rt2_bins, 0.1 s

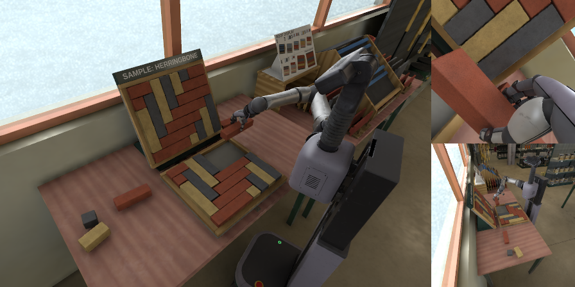R 481 -199 920, 0 0 -100, 97 -26 0, 43, tips 12 12 105, 17 67 105, 3 67 105, -11 68 102. Base. Camera 49 762 1720, 37 -65 -66, -84 -54 6

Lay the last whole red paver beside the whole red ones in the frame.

0 123 144 128 128 128 128 166 128 128 128 128 128 128 128 128 128 128 128 128 128 128 128
